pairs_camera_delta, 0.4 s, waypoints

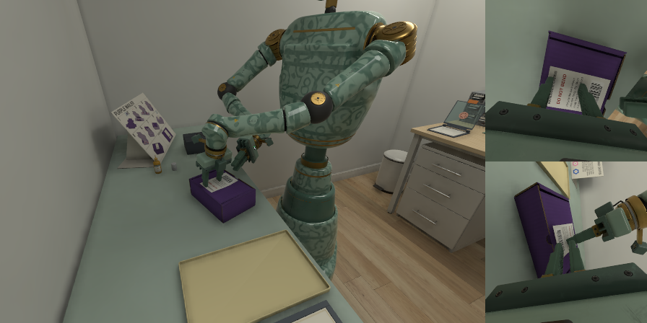R -26 16 851, -50 69 -52, -29 -70 -65, 12. L -107 66 802, -16 77 62, 76 -31 58, 47. Base. Camera 1314, -1 -89 -46

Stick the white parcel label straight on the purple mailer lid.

R: position x=-1 y=-10 z=+0 rotation rx=+1.6 ry=+0.6 rz=-1.7 | L: position x=+1 y=+1 z=+0 grip=+1 | base forward=+0 left=+0 turn_left=+0.0
